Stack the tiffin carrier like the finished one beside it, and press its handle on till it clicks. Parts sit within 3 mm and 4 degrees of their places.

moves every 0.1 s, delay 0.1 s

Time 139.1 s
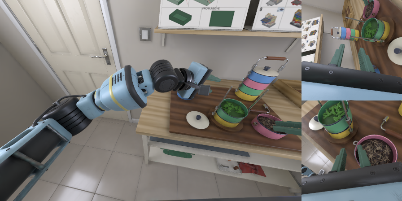C543 R626587311452562562579498562029e636584207 L560554329592531525470595491036e438562299 E499543

R459484512496499493500
R456488515496498493500
R456489515496498493500
R455488515496499493500
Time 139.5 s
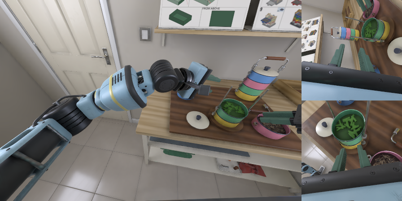C543 R607581317458571557577494564029e642573214 L560554329592531525470595491036e438562299 E499543

R455488514496499493500
R455493514496499493500
R459500514496499494500
R473511509497499496500
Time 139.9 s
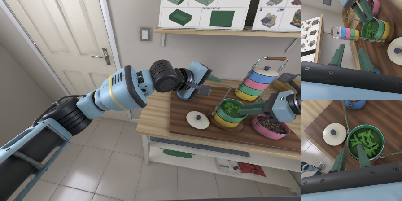C543 R589580322464578552575491566029e647549228 L560554329592531525470595491036e438562299 E499543

R490520503
R499515500
R501505500
hold
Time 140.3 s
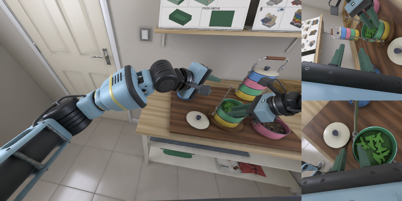C543 R587585323465579551575491566029e646545230 L560554329592531525470595491036e438562299 E499543

hold
hold
R501508500501500500500
R502516501
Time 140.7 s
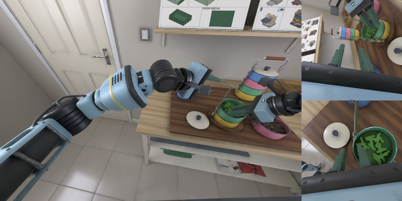C543 R587586323465578551575491566029e646546229 L560554329592531525470595491036e438562299 E499543

R502518501
R501515501
R501508501
hold
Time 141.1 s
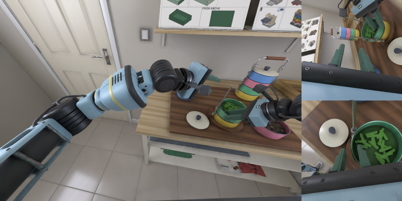C543 R588592323465578551575491566029e646547229 L560554329592531525470595491036e438562299 E499543

R500500500
R499500500500500500471
hold
R500500500
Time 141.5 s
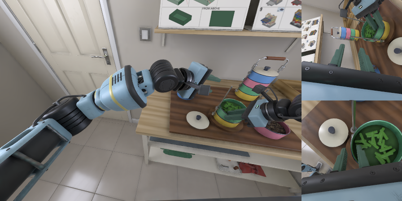C543 R587592323465578551575491566010e646546229 L560554329592531525470595491036e438562299 E499543

hold
R500500499500500500500
hold
hold
R500498500
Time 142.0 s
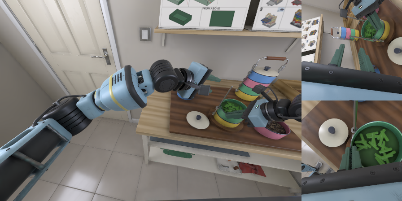C543 R587592323464578551574490566003e646547229 L560554328592531525470595491036e438562299 E499543

R500496500499500501500
R500494499498500501500
R500493499497500502500
R500493500496501502500
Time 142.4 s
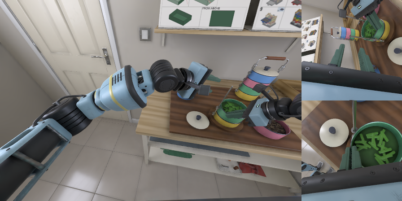C543 R587591323463579549574494567003e646545230 L560554329592531525470595491036e438562299 E499543

R501494501495500502500
R500495501496500502500
R500496501497500502500
R500498500498500501500
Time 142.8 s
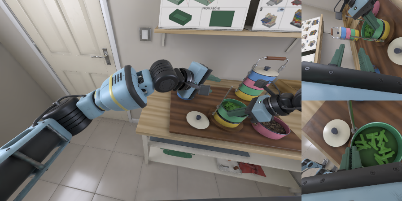C543 R587589323460581543574501567003e646541232 L560554329592531525470595491036e438562299 E499543

hold
hold
R500501500500500498500
R499503499
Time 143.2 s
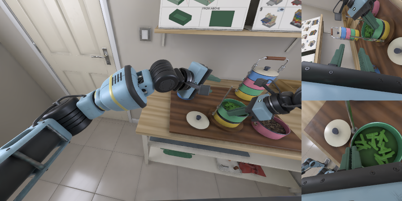C543 R587589323461582542574501567003e646540233 L560554329592531525470595491036e438562299 E499543

R499505499
R500506500500500499518
R501504500
hold
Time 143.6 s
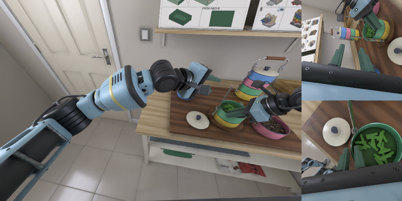C543 R587591323462582542574501567021e646539233 L560554329592531525470595491036e438562299 E499543

R500501500
hold
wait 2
R502485497
R506470495500500500507
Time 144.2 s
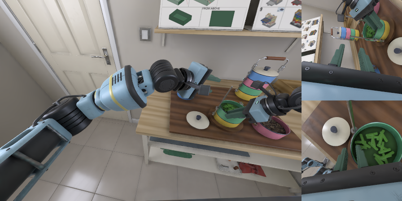C543 R587591323462582542574501567021e646540233 L560554328592531525470595491036e438562299 E499543

R518470491
R532479488500501501500
R543493486500502501500e499545479
R549506485500502501500
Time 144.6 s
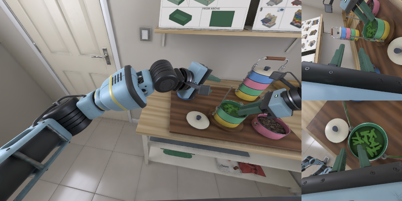C543 R600580318462582543575500566028e646555225 L560554329592531525470595491036e438562299 E499543

R551512485500502500500
R552513486500502500500
R551516486500502500500
R547521487500502500500
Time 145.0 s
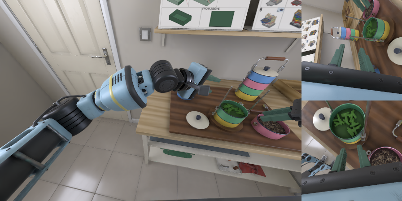C543 R620584313462581545577501564028e643571217 L560554329592531525470595491036e438562299 E499543

R531527492
R513528497
R504518499
R501505500500501500500
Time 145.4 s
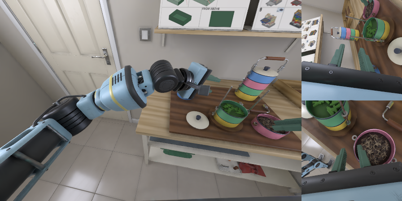C543 R631595310463581545578501562028e641576214 L560554329592531525470595491036e438562299 E499543

hold
hold
R500509500
R501517500
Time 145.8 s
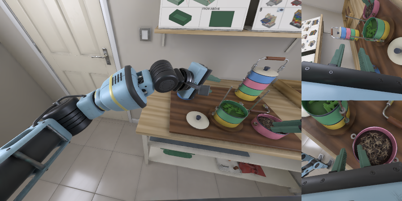C543 R631595310463581546579501562028e641577213 L560554329592531525470595491036e438562299 E499543

R501519500
R500515500
R500509500
R500503500
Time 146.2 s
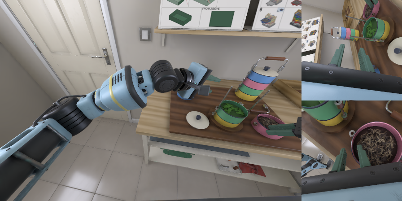C543 R631603310463581546579501562028e640579212 L560554329592531525470595491036e438562299 E499543

hold
R500501500500500499471
hold
hold
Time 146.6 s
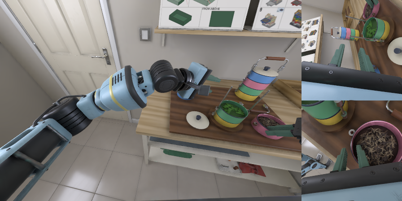C543 R631603310464581546579500562004e640579212 L560554329592531525470595491036e438562299 E499543

hold
R500500500
R500492500
R500482500
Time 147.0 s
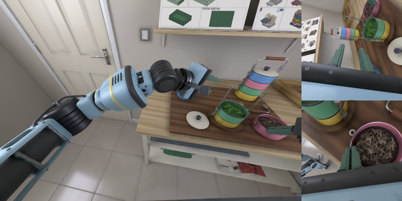C543 R631602310464581546579500562003e640578212 L560555329592531525470595491036e438562299 E499543

R500473501500500500500
R499472500
R500481500
hold
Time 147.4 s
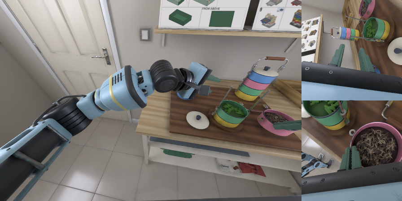C543 R631592310464582545579501562003e642574214 L560554329592531525470595491036e438562299 E499543

hold
hold
R500483500
R500467500
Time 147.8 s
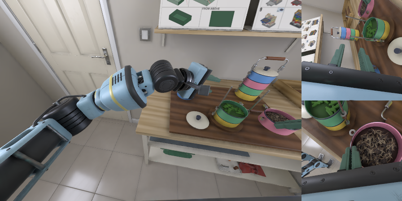C543 R631589310464581545579501562003e642573215 L560554329592531525470595491036e438562299 E499543

R499456501500501499500
R499452501
R497451501500501500500
R494451503
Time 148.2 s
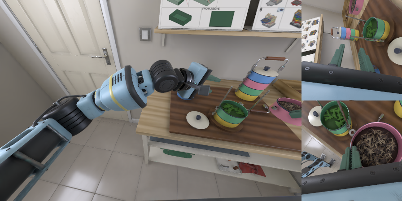C543 R631569310464582545580501561003e645564220 L560554329592531525470595491036e438562299 E499543

R486453506
R477457508500501500500
R468466511
R462474513500501499500
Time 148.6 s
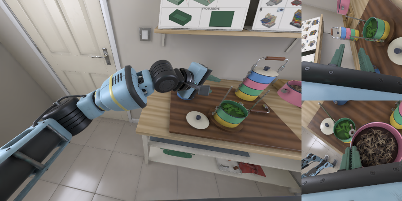C543 R621551314465582545580502560003e647549226 L560554329592531525470595491036e438562299 E499543

R457481514
R455485515500501500500
R454489516
R455491516501501500500
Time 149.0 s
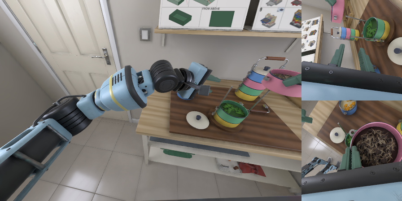C543 R599544321466583544581502559003e645533232 L560554329592531525470595491036e438562299 E499543

R459497514
R466505512e493482514
R480515507e497496509
R493522503500500500500e501507503
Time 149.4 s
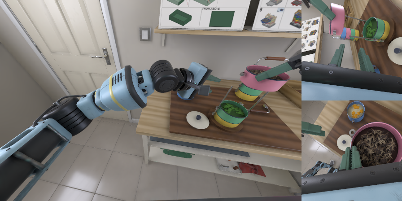C543 R587547325466583544581502559003e643524237 L560554329592531525470595491036e438562299 E499543

R500523500
R501521499
R500512500
hold
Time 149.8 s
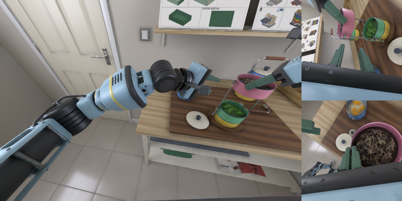C543 R587555325465583544581503558003e643528237 L560554329592531525470595491036e438562299 E499543

R500500500
hold
hold
R501501499501500500500
R500503499502500499500
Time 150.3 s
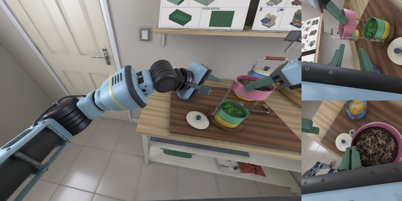C543 R587556325465583545581502558003e644529236 L560554329592531525470595491036e438562299 E499543

R500505499503500499500
R500505500
R501506500
R500506500
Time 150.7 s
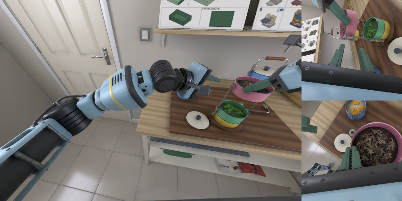C543 R587559325466582547581501558003e644531235 L560554329592531525470595491036e438562299 E499543

R500504500
hold
hold
hold
R500513500
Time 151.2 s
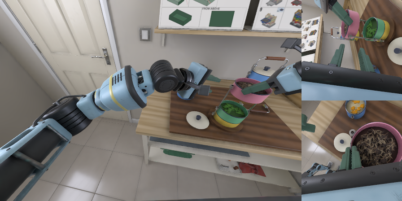C543 R587559325466582547581501558003e644532235 L560554329592531525470595491036e438562299 E499543

R500527500
R500535499
R500536499
R501531499
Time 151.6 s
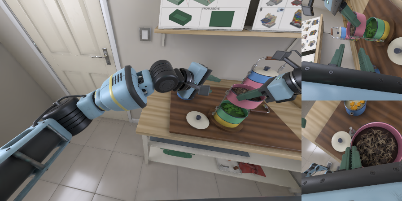C543 R587571325466582547581501558003e645537234 L560554329592531525470595491036e438562299 E499543

R500523500
R500515500
R500511500500501500519
hold
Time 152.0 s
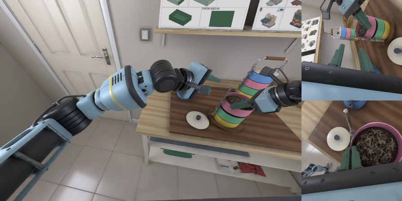C543 R587581325466581547581501558004e646539234 L560554329592531525470595491036e438562299 E499543

hold
R501502500
hold
hold
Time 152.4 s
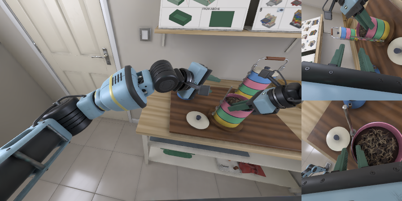C543 R587581325466581547582501558022e646539233 L560554329592531525470595491036e438562299 E499543

R503488498 L479495495494498499500
R503473496499500500507 L458490491489495499500
R498461496500504500500 L449488489487494499500e458500496
R494459497500509500500 L449488488486494498500e458498494
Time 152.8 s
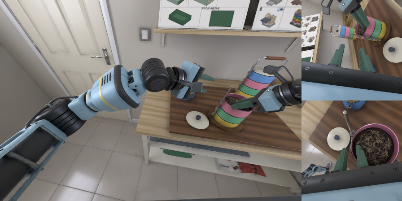C543 R587573324466581547582501557029e645538233 L549552326591533526472594480036e426563298 E499543

R489465501500513500500 L450488488486494498500e458498491
R486474504501516500500 L451489488486494499500
R484478505501518501500e492473513 L450489488486494499500
R483478505501518501500 L450489488487494499500
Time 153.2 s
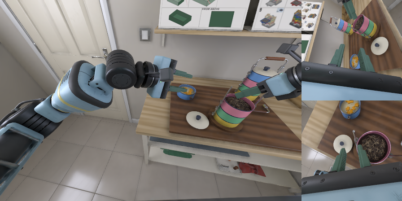C543 R582559325478581555593501536029e643527237 L524546321589536528478587456036e408563294 E499543

R483478505501518501500 L450488488487494498500
R484478505501517501500 L451488488486495498500
R484478504501517500500 L450488488486495499500e460491478
R485480504501516500500 L450488488486494499500e460490475
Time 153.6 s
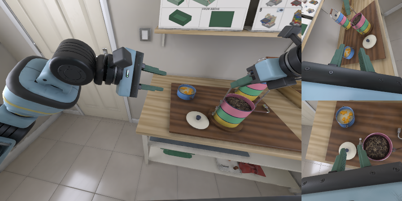C543 R576550326491580559599502513029e636512244 L505541316588539528484578440036e391560285 E499543

R491489502501510501500 L451489487486494499500e463492472
R498496501 L451488487487495498500
L452488488487495498500
R501501500 L452489488486494499500
